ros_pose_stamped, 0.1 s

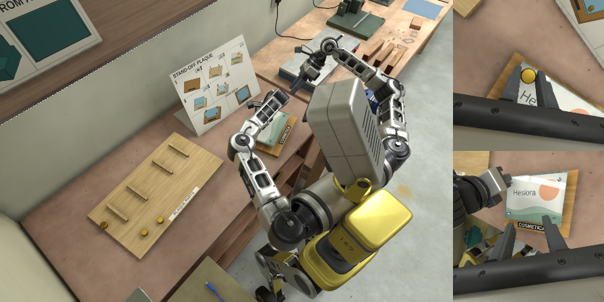R 501 -229 209, 10 58 -81, 67 -64 -37, 43. L 524 -26 79, 33 37 -87, 75 -66 0, 24. Base. Camera -90 514 1030, 48 -33 -81, -57 -82 0
right_pose: {position: {x: 0.5009, y: -0.2291, z: 0.2087}, orientation: {x: -0.892, y: -0.332, z: -0.157, w: 0.265}}
right_gripper: {position: 0.0430}
left_pose: {position: {x: 0.5243, y: -0.0265, z: 0.0792}, orientation: {x: -0.880, y: -0.397, z: -0.236, w: 0.106}}
left_gripper: {position: 0.0235}
base: {forward: 0.0000, left: 0.0000, turn_left: 0.000}

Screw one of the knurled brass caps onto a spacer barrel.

right_pose: {position: {x: 0.5011, y: -0.2288, z: 0.2085}, orientation: {x: -0.892, y: -0.332, z: -0.156, w: 0.264}}
left_pose: {position: {x: 0.5238, y: -0.0264, z: 0.0722}, orientation: {x: -0.880, y: -0.397, z: -0.237, w: 0.106}}
left_gripper: {position: 0.0206}
base: {forward: 0.0000, left: -0.0001, turn_left: 0.000}
